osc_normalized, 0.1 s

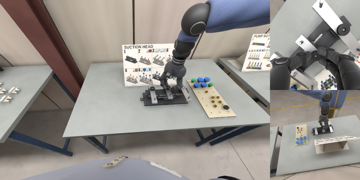R 576 -132 124, 0 0 -100, 60 80 0, 16, tips 0 -21 176, 15 16 177, -15 20 178. Base. Camera 133 7 576, 65 11 -76, 16 -99 0

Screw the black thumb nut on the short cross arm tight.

[0.001, -0.005, 0.000, -0.002, 0.001, -0.042, 0.98, 0.000, 0.000, 0.000, 0.000, 0.000, 0.000, 0.000, 0.000, 0.000, 0.000, 0.000, 0.000]
